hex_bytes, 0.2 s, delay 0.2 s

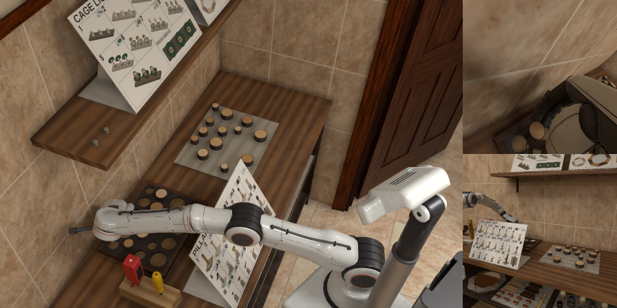R -409 1437 935, -9 100 2, -10 -3 99, 30, tips 21 41 176, 33 92 178, 9 92 177, -14 60 79, -31 60 73. Base. Camera 1523, 1 74 67, 100 -1 0

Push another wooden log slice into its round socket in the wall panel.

8077F680C802805814E31800800800800800800800800800800800800800800800800800800
